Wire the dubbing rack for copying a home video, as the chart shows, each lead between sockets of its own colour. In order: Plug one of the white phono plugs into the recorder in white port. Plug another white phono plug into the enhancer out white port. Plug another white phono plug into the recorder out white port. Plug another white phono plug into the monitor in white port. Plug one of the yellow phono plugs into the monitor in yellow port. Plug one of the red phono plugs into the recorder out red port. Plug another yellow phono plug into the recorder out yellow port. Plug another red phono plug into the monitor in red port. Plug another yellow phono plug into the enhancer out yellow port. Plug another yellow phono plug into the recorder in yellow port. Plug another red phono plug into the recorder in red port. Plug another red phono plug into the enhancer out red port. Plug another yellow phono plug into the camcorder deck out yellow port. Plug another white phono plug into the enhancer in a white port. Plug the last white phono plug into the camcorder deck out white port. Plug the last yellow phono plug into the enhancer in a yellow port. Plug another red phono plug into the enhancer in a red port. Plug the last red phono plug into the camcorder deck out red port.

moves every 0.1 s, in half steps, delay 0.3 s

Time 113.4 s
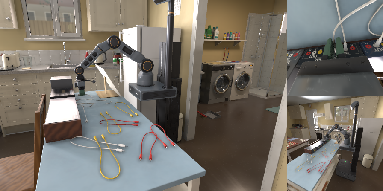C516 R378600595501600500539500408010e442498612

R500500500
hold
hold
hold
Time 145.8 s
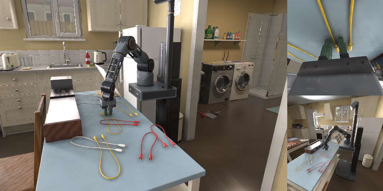C516 R440616534493599515411500454022e470500572

hold
hold
hold
hold
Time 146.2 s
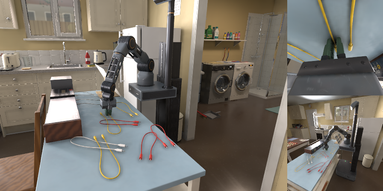C516 R441616534493599515411500454011e470500572

hold
R497476501
R496448503
R491432513500496500500
R481436528501490498500
R459458557501480498500
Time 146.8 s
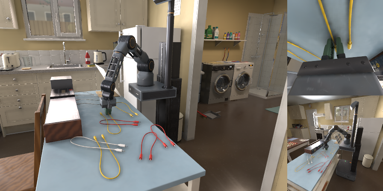C516 R440608535492599514411500454010e471496574

R438482587502468501500
R428494602502464501500
R427496604500462500500
R427498604500462500500
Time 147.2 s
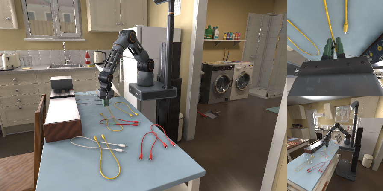C516 R429601549490599513421500439010e470488584

R426498606502462501500
R428498602502462501500
R428500602502462501500
R428500602500464500500
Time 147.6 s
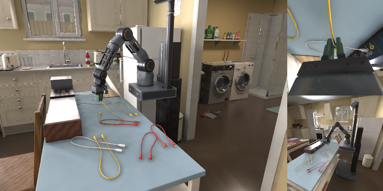C516 R413600572487599510442500419010e463485596

R428500602500464500500
R430498603502462501500
R429498605502462501500
R429500605501462503500
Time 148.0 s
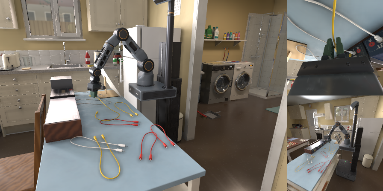C516 R400600591485599506463500407010e456485608

R427500604499462502500
R430498603500462500500
R430498603502462501500
R427498604502462501500
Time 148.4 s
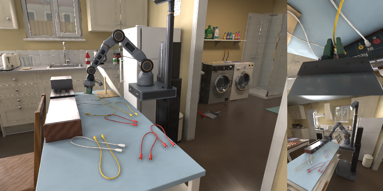C516 R384600614484599501491500400010e449488621

R426498601502462501500
R426498597500464500500
R430502585500468500500
R445512561502476501500
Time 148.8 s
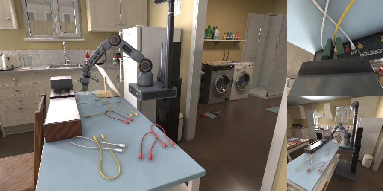C516 R368600636484599497520500402010e441496633

R463524537502484501500
R479528514
R492528503
R499518497
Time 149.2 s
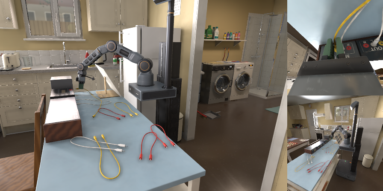C516 R356602650485599494538500407010e435509641

R499508497
hold
R500502500
hold
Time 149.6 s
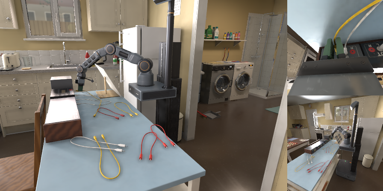C516 R355606650485599494538500408010e433512641

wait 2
R498500499500498500500
R495498497
R491498495
R489500494
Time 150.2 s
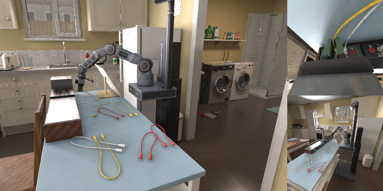C516 R355606650485599494539500408010e433512641

R491500495
R490500497
R490500497
R488500496499500502500
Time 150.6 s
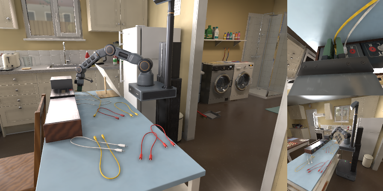C516 R353606649485599494539500408010e432514641

R487500495
R487498495
R487498495500500504500
R482498495
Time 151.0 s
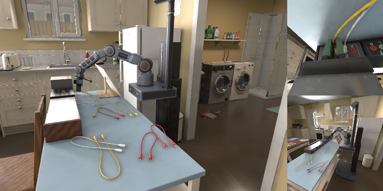C516 R351607649485599493539500408010e431516640

R483498493
hold
R491498495
hold
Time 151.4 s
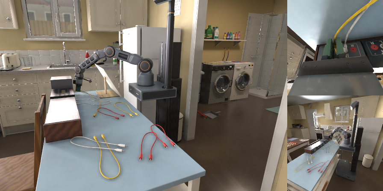C516 R350607648484599493539500408010e431517640

hold
R496498498
R502498501
hold
R502498501
hold
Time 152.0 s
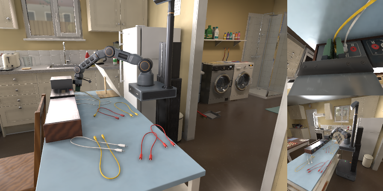C516 R350607648483598494539501408010e431517640

hold
R503498499499500502510
R503498499500500500506
hold
hold
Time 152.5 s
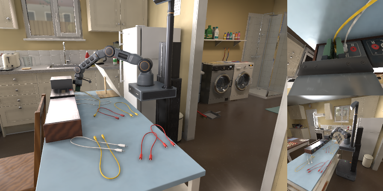C516 R350607648483598493539501408010e431516640

hold
hold
hold
hold
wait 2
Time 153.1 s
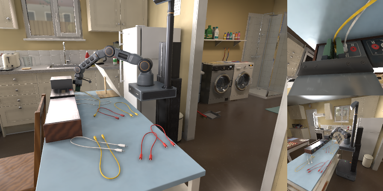C516 R350607648483598494539501408016e431516640

hold
hold
R507474504
R519452499500496500505
R544458473498484499500
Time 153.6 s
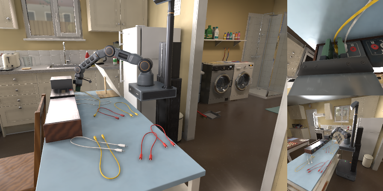C516 R350606648483598494539501408016e431516640

R565482441499472497500
R579496419502464496500
R582498408503458495500
R583500406503456495500
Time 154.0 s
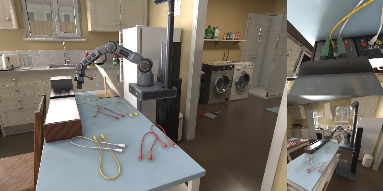C516 R358599643484598491549500413016e437504638

R583500403503454495500
R581500402505454496500
R578502403505456496500
R581502402504456497500
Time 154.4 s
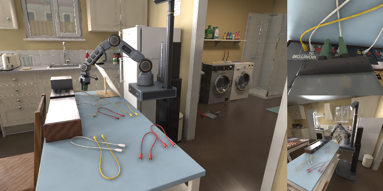C516 R379599620491599490577500436021e444492628

R581500402504454497500
R580500404504454497500
R579502406504456497500
R581502407504456497500
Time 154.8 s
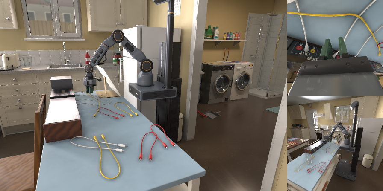C516 R394599602495599491592501461021e452486618

R585502407504456497500
R583502411503456499500
R583502411503456499500
R586502410503456499500
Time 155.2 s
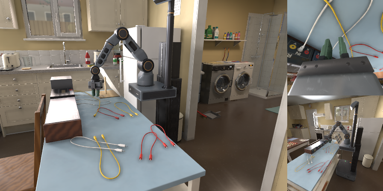C516 R412599582499600494600501494021e459482607

R586504410503456499500
R588504411503456499500
R586502410503456499500
R587502408502456501500
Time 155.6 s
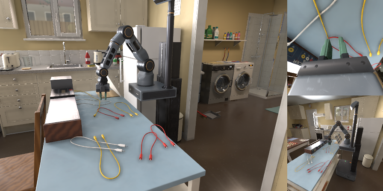C516 R431600563500600496596501527021e468481597

R585504411502458501500
R582504412500458500500
R577502414500458500500
R562502433502468501500
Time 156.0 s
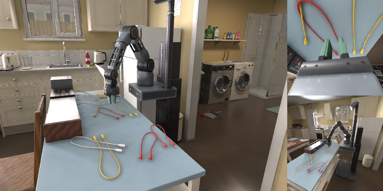C516 R450601544500600499583500556021e477482586

R542500454500480500500
R520500474500490500500
R508500489500494500500
hold
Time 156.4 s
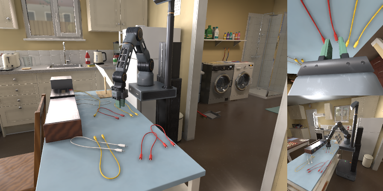C516 R464601529500600500566500575021e484485579

hold
R498500499
hold
hold
hold
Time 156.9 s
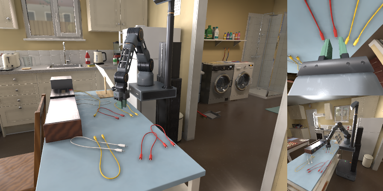C516 R465601528500600500565500576021e484486578

R493526510
R484550517
R486556513
R494550508
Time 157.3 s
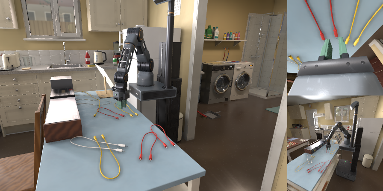C516 R464603529500600500565500576021e483487578

R498536504
R497522501
R499512502
R500508500
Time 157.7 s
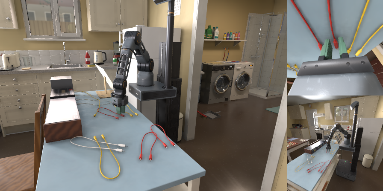C516 R462614531500600500565500576021e480492573

R500506500
R500506500
R500506500
R500506500
